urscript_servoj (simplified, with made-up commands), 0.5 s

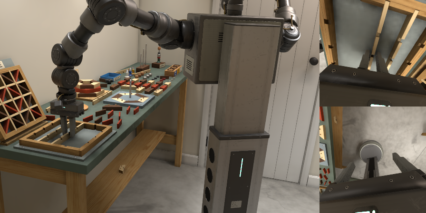R joints 134 21 -99 129 -67 36 -157, 367 -120 303, 0 0 -100, 0 -100 0, 110. L joints 62 138 -119 106 -40 9 27, -91 665 28, -1 -2 -100, 48 88 -2, 20. Torso joints 773. Base. Camera -1258 596 505, 93 -21 -30, -21 -98 5
right: servoj([2.3394, 0.3603, -1.7323, 2.2555, -1.1738, 0.6237, -2.7486])
right: rq_move(0)
left: servoj([1.0815, 2.4100, -2.0829, 1.8478, -0.6909, 0.1552, 0.4758])
left: rq_move(209)
set_torso([0.773])
set_base([0.000, 0.000, 0.0000])

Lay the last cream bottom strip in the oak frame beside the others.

right: servoj([2.3388, 0.3568, -1.7332, 2.2514, -1.1744, 0.6240, -2.7501])
left: servoj([0.9815, 2.4185, -1.9109, 1.9688, -0.7414, 0.1540, 0.6219])
set_base([0.000, 0.000, -0.0001])
